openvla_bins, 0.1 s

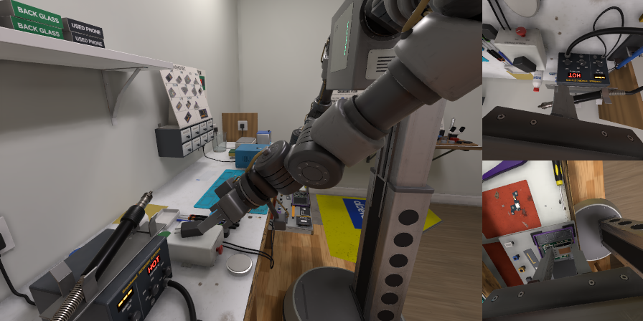R 309 145 1106, 3 95 30, 97 4 -22, 34. L -75 137 463, -71 60 37, -34 17 -92, 0. Base. Camera 528, -3 -95 -30

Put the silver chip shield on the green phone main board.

128 131 128 128 129 129 68 128 128 128 128 128 128 1 128 128 128
